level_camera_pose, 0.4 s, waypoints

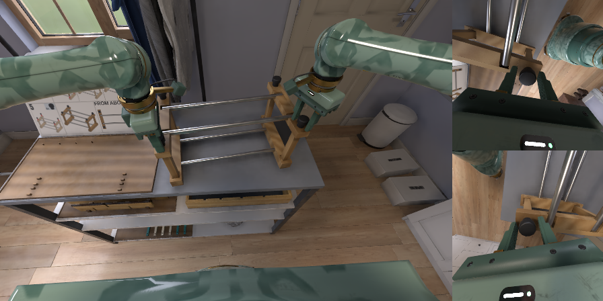R 221 371 377, -1 100 2, -53 -2 85, 42. L -177 372 305, 1 100 0, 25 0 -97, 42. Base. Camera 593, 0 81 59, 100 0 0
R555593344499600502447498585042 L456593326501600500525500403042 B500500500

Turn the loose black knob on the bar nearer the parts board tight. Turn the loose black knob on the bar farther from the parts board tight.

R555593344499600502400499503042 L456593326501600501595499468042
